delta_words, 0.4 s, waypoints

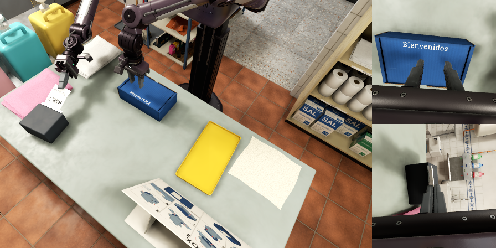R -445 783 636, -5 20 -98, -9 -98 -19, 0. L -137 744 652, 1 100 0, -85 1 53, 36. Base. Camera 1749, 8 85 53, 100 -9 0

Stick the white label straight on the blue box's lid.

R right 76 up 19 away 43 cw 1 close 1 L down 1 near 2 tipaway 0 B500500500
